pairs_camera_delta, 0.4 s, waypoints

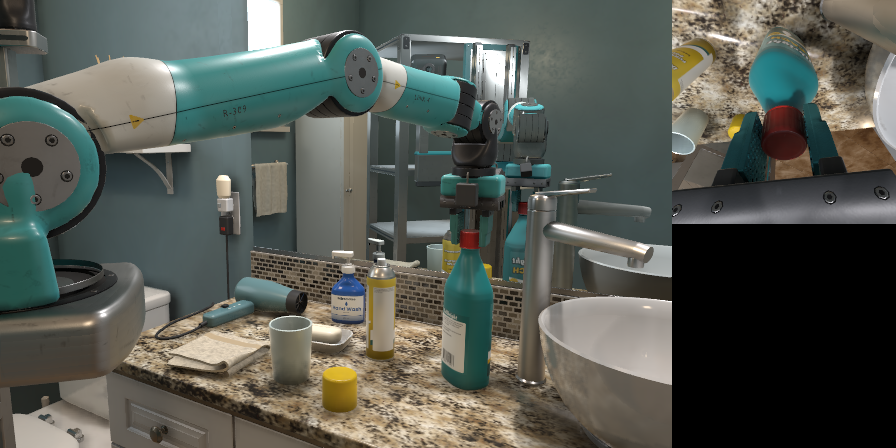R 226 22 857, 0 99 17, 88 8 -47, 35. Camera 415, 0 -99 -16

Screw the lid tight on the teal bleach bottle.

position x=+1 y=+1 z=+1 rotation rx=-0.2 ry=-11.9 rz=-1.9 grip=-34
